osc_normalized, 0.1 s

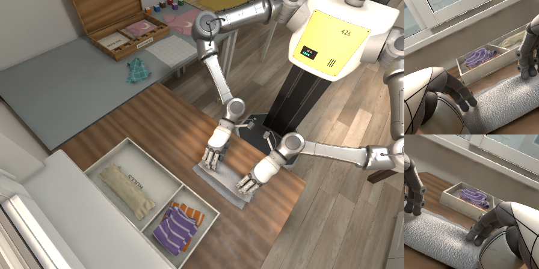R 726 -73 29, 26 23 -94, 96 0 26, 48, tips 14 20 134, 25 83 135, 6 85 135, -11 83 131. L 724 55 28, 26 -22 -94, -96 0 -26, 47, tips 14 -21 134, 25 -84 135, 6 -85 135, -12 -83 132. Base. Camera 1078 76 774, -46 -32 -83, -64 77 6

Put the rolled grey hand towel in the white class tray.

[0.009, 0.001, -0.004, -0.010, -0.010, 0.000, 0.11, 0.002, -0.019, 0.000, 0.000, 0.000, 0.000, 0.000, 0.000, 0.000, 0.000, 0.006, 0.000, 0.006, -0.002, -0.004, 0.000, 0.000, 0.000, 0.10, 0.002, 0.013, -0.002, 0.000, 0.000, 0.000, 0.000, 0.000, 0.000, 0.000, -0.008, 0.000, 0.000, 0.000, 0.000]
